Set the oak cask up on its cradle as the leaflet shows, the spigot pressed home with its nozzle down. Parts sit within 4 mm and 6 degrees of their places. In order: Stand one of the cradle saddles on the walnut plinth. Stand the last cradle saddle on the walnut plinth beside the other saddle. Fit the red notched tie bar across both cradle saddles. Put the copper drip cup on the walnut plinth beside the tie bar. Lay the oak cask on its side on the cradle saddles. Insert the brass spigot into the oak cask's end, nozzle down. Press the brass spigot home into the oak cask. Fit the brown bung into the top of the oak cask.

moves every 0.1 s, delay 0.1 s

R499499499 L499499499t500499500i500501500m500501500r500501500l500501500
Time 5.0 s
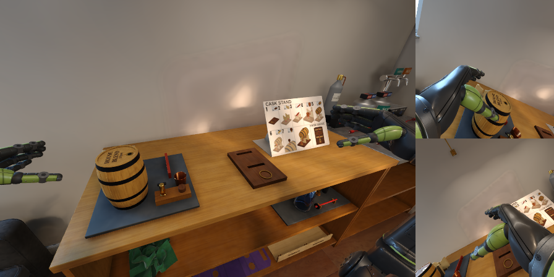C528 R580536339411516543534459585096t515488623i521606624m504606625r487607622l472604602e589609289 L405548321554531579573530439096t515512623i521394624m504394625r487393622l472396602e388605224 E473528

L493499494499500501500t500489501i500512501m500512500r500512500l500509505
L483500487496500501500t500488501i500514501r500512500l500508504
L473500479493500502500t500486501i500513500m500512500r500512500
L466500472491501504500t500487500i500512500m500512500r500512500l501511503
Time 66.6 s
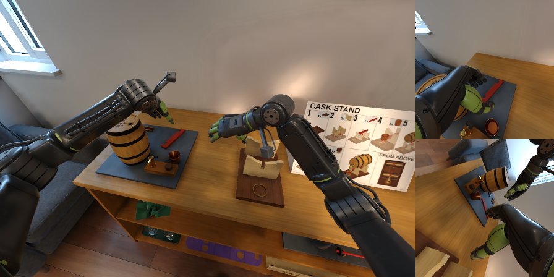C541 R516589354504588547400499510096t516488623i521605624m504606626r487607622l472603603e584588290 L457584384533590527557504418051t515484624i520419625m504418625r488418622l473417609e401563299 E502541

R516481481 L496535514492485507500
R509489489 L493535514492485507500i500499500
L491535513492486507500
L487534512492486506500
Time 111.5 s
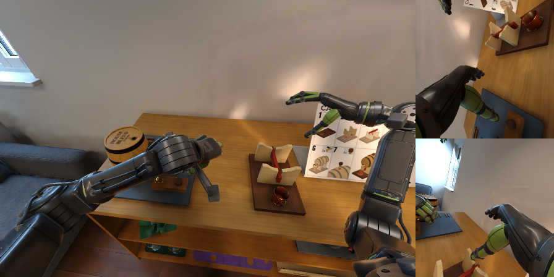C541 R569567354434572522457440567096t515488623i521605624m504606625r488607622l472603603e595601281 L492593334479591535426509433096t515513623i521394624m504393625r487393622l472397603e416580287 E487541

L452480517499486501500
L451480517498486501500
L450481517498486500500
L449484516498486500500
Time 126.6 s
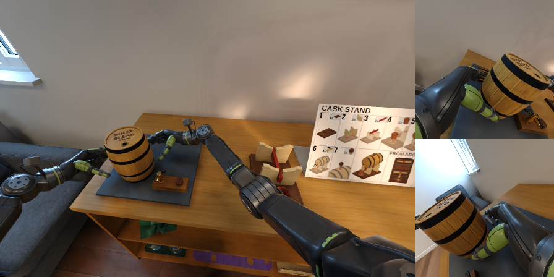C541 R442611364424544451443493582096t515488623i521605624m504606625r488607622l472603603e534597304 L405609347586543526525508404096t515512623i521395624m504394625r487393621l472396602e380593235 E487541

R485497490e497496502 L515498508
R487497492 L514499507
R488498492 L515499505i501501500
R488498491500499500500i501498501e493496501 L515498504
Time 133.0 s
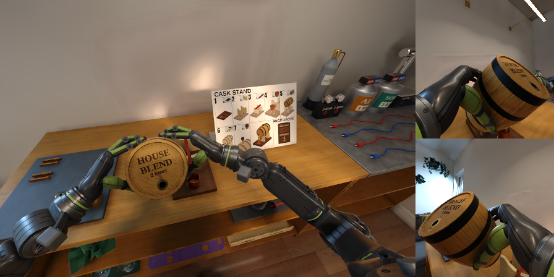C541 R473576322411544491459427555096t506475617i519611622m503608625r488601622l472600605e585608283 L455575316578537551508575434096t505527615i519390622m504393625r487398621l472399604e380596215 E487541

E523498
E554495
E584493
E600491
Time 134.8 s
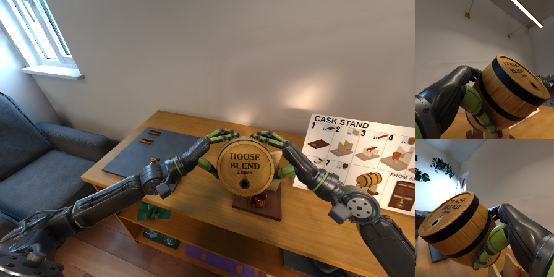C538 R533575329422545543485420558096t507475617i519611622m503608625r488601622l472600605e605605232 L515575332595529509480584449096t506527615i519390622m504393625r487398621l472399604e397599283 E518539

R523496525518500495500 L535496525517501494500
R521500522518502497500 L533498523518502495500
R520503521518503498500 L533501522518504497500
R520509521518503500500 L532504522518504499500t508479509
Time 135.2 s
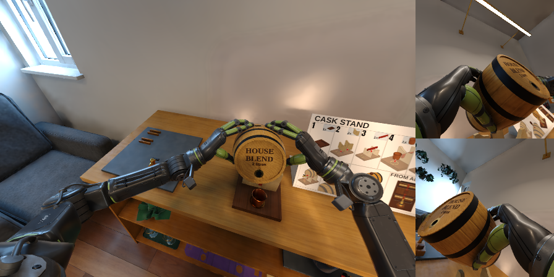C538 R546575340426538555480409537096t507475617i520610622m503608625r488601622l472600605e596610238 L528575344597519513485595473096t507527615i519390623m504393625r487398621l472399604e408594300 E518539

R521513522518503501500 L533507522518504500500
R520517523518503502500 L533511521517504501500
R518519521518503503500 L531512519516504501500t505480508
R511518515515503503500 L524511512514504501500
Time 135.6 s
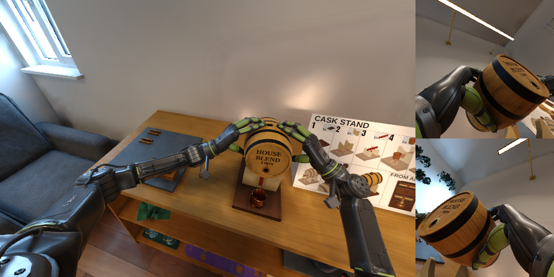C538 R557581350429522567483402514096t508475617i520610622m504607625r488601622l472600605e584614246 L539581355598518512483598498096t508526616i519390622m504392625r487398621l472399604e423589312 E518539

R504513509511502503500 L516508505510503501500
R497505504 L510502499506502500500
R494499501
L505495494t504482508i501508503m501503501
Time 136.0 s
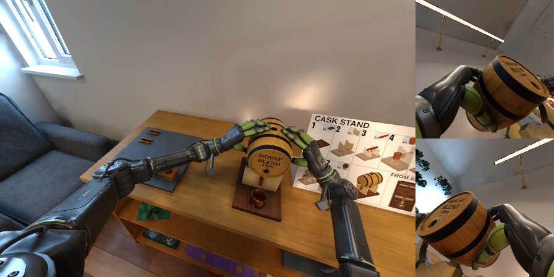C538 R561587353430512571486401502096t508475617i521610622m504607625r488601622l472600605e577614251 L543585359598519512480597511096t508526616i520390622m504392625r487398621l472399604e432587315 E518539

hold
hold
Rt505520508i499492503
Lt503479509i502506502m500501500
hold
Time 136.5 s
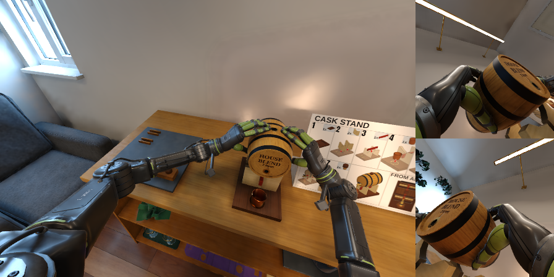C538 R561587354430512571486401502096t508475617i520610622m504607625r488601622l472600605e577613251 L543585359598518512480597511096t508528615i519391623m504393625r487398621l472399604e432587316 E518539

R493496500 L505497495
R493500501502500501500 L505501497501501499500
R493505502503501501500 L506505498502502500500
R494507502 L506506498
R494505501t507522509i501493503m501498501 L505505496
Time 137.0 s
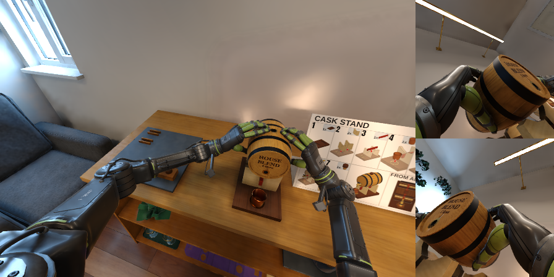C538 R561589354431510572486401501096t508474616i520609623m504607625r488601622l472600605e576614252 L543587360598519511480597512096t507527615i520391623m504393625r487398621l472399604e434587316 E518539

R494504500 L505505495
R493503500 L505504495
R493501500 L505502495
hold
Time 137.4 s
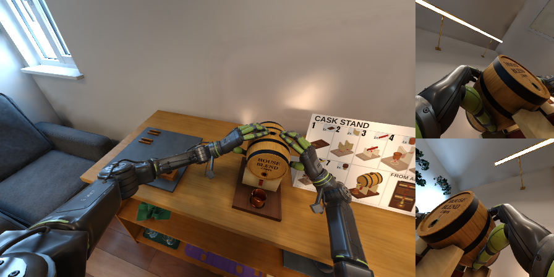C538 R561592354431509572487401500096t508475617i520610623m504607625r488601622l472600605e575614252 L543590360598519511480597512096t507527615i520391623m504393625r487398621l472399604e435588316 E518539

hold
hold
hold
R496500500t505515507i501495502 L503501496t502485507i501505502m501502500
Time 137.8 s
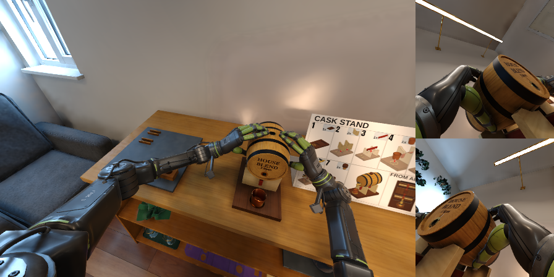C538 R561592355431510572487401500096t508475617i519610623m504608625r488601622l472600605e576614253 L543590360598519511480597512096t507527616i520390622m504393625r487398621l472399604e435588316 E518539

R498499499t501505503i500498501m500499500 L501500498t501495503i500502501m500501500
R501499499500500500500t499500500i500499500m500499500 L499499499t500499500i500501500
R503498498i500499500m500499500 L496498500500500499500t500500499i500501500
R504498497m500499500 L495498501t500501500
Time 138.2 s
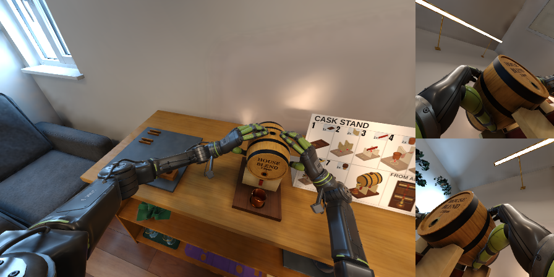C538 R562592355431510572487401501096t508475617i519610622m504608625r488601622l472600605e576614253 L543590360598519510480597512096t507526616i519390623m504393625r487398621l472399604e435588316 E518539

R505499497 L494499502500499500500t499500501
R508499497t501499499i500502499 L492499503t508484508i502504502r500501500
R511499496 L489498503t507486505i502506502m500501500
R513497494m500501500 L487497503t505488505i501506502r500501500l500501501
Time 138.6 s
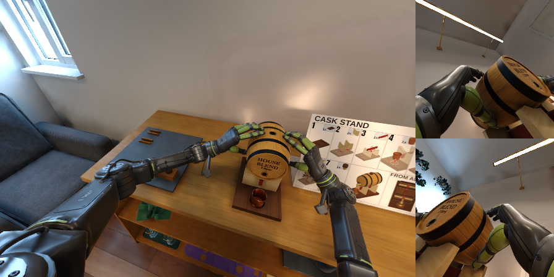C538 R565592354431510572487401501096t508475617i519606624m504607625r488601622l472600605e577613253 L540590362598519511480597512096t511517621i520395624m504394625r488398621l472399604e434587316 E518539

R514495494t503506503i501502499m500500501r500505500l500505497e511496498 L485495503t500491503m500503501r500502500l500502501
R514494494t505509505i502501500m500499500 L486494503t502490503i500504501m500505501r500505500l500504502
R512495495t505509505i502500500r500504500 L488495502t502504499i500495498m500499500r500494500l500496497
R507496496t504506504 L493497501t502507498m500497500r500493500
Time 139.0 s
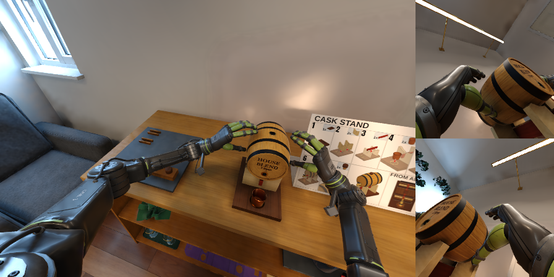C538 R571591352431510572487401501096t512482620i520606624m504607625r488606622l473602604e581612252 L534588364598519511480597512090t514504625i521401626m504398626r488401621l472402605e429586316 E518539

Rt502504502 L497498500r500493500
Lr500498500l501500500
hold
hold
hold
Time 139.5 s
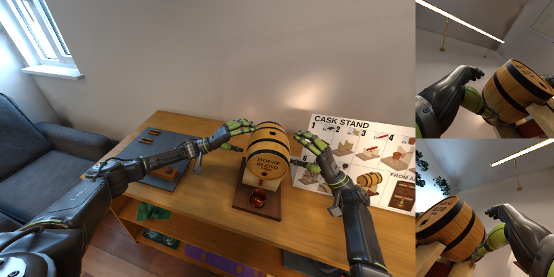C538 R572590351431510572487401501096t515488623i521606624m504606625r487607622l473602603e582612251 L533588364598519511480597512096t515512623i521394624m504394626r487393621l473398603e428586315 E518539

hold
R499499500
hold
R499499499
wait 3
R499499498497504501500 L497500498496497502500t500490502i500509502m500511500r500512500l499504503
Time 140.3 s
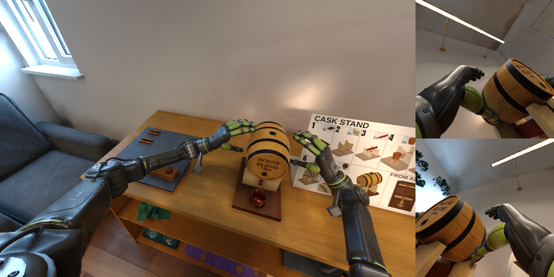C538 R572591351431510572487401501096t515488623i521606624m504606625r487607622l473602603e582612251 L533588364598519511480597512096t515512623i521394624m504394626r487393621l473398603e428586315 E518539

R499498496493508503500 L494500497493494503500
R499498491491511505500 L488501495490490504500t500492501i500508501m500510500r500505500l500504502
R500498486491513506500 L484502494488488505500t500496500i500505500m500504500r500503500
R501500482490514507500t501500500 L480503494488488506500t500497500l500502501
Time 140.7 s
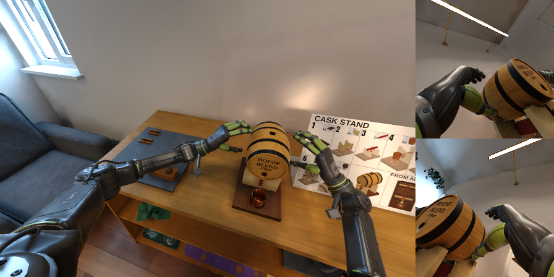C538 R572591350438514577491401511096t515488623i521606624m504606625r487607622l473602603e579617244 L530589363596524517476597500083t515502625i521404626m504405626r488404622l472402606e421587312 E518539

R501500480490515507500 L478503495488488506500t500488501i500505501m500504500l500502501
R501501477491515507500 L475504495488488507500t500499500i500501500m500500499l500495498
R500502474491514507500e500508455 L474505494488488508500t500489500i500506500m500503499l500501501
R498504470490514506500 L472504495489488508500t500505499i500498499m500498500
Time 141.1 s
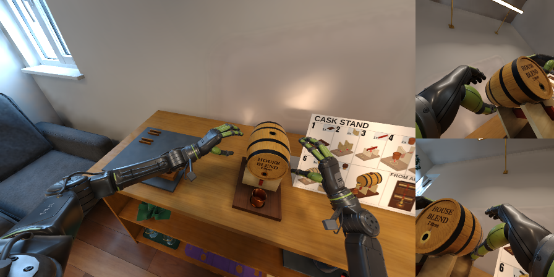C538 R573591342455521587505404526096t516488623i521606624m504606625r488607622l472602603e576624227 L520591362588537529469592477071t515495625i521409626m504409625r488406622l472403606e408589304 E518539

R496506467490514505500 L472504495489489508500
R495505469491512502500 L474503496490491508500
R493504473492509500500 L478502497492493507500
R493504476492507500500e563456475 L479502498493493507500
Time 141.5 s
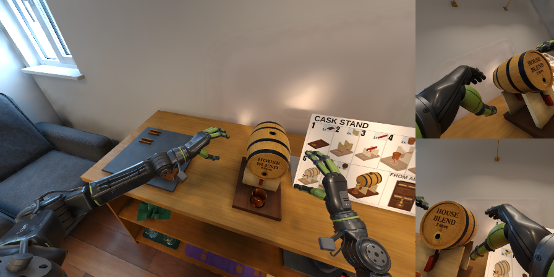C538 R573594330471532590518409538096t516488623i521606624m504606625r488607622l472603603e585621206 L508594361578552535463583457077t515499625i521407625m504407625r488406622l472405607e399594293 E518539

R495504479490508499500e559451490 L474503499491492508500
R496504482486509497500e550452501 L467504499489492509500e486499483
R498503487485508497500 L463504499488492510500e482489487
R499501494489507499500 L461503500488492511500e478479491
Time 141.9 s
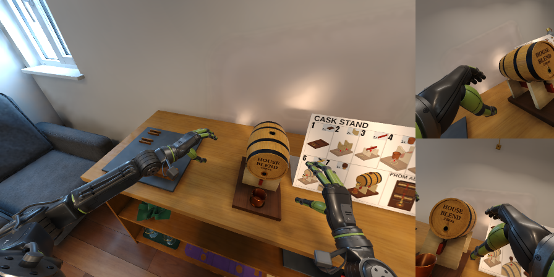C538 R570596320482546587521415549096t516488623i521606624m504606625r488607622l472603603e610601200 L496596361567566535460571442078t515499624i521407625m504407625r488406622l472405607e394595286 E518539

R500500498494505499500 L459503502488492511500e476470495
L458504503487492511500
L457504504487493512500
L456503505487494512500
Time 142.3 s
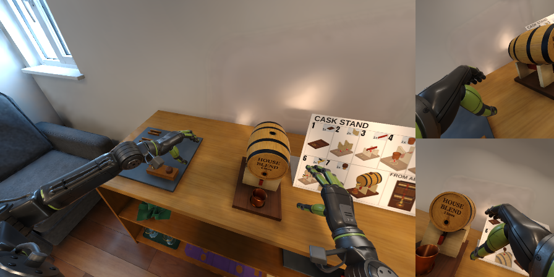C538 R570598319489556582524421557096t515488623i521606624m504606625r488607622l472603603e614597203 L478599361551581528458552426078t515499624i521407625m504407625r488406622l472405607e384584282 E518539

L455503507486495511500
L455503508485495510500
L456503509485496510500
L457504510485497510500
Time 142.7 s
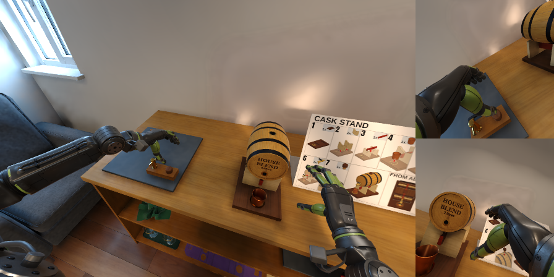C538 R570597319488555582524421556096t515488623i521606624m504606625r488607622l472603603e614597203 L458601364535593513458528413078t515499624i521407625m504407625r488406622l472405607e378567282 E518539

L461504511484497509500
L466504510484497508500
L477503507486497507500
L488502504489497505500
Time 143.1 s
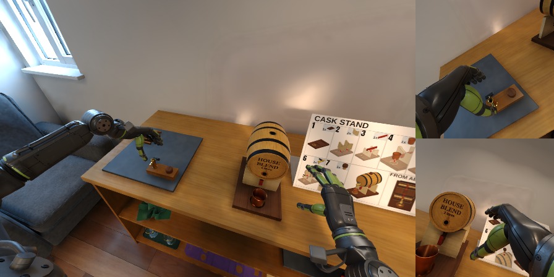C538 R570597319488555582524421556096t515488623i521606624m504606625r488607622l472603603e615597203 L440604367523597491460501408078t515499624i521407625m504407625r488406622l472405607e380567286 E518539

L496500501494498503500
L499499499498500502500
hold
hold
